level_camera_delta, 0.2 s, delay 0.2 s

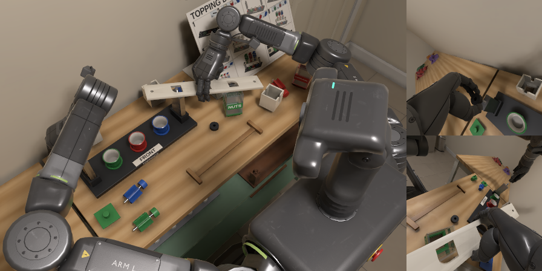R 19 808 722, 2 100 -2, -61 0 -79, 57, tips -2 10 122, 26 77 126, 15 87 126, -10 40 64, -21 40 58. L -329 731 457, 0 100 1, 97 0 22, 21, tips 17 -27 124, 25 -62 125, 7 -63 125, -10 -43 56, -22 -41 51. Base. Camera 905, -1 83 56, 100 1 0

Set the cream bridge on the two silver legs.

R496505506500502501470t518542491i496478495m491469493r500500496l501501497 L498502505499500500485t504472490i496516494m499512495r500500500l500500500 B500500500
